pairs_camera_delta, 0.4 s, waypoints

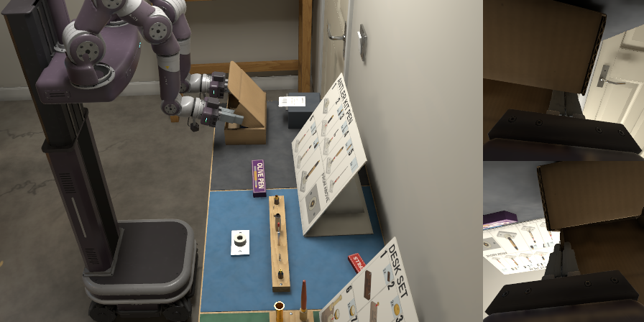R -7 -139 1822, 97 20 16, 0 -64 77, 6. L 13 -259 1977, 100 9 2, 4 -65 76, 6. Base. Camera 1153, -6 -77 -63

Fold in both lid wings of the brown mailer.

R: position x=+0 y=-1 z=+1 grip=+34 | L: position x=+0 y=+0 z=+0 rotation rx=-0.1 ry=-0.2 rz=+0.1 grip=-1 | base forward=+0 left=+0 turn_left=+0.0
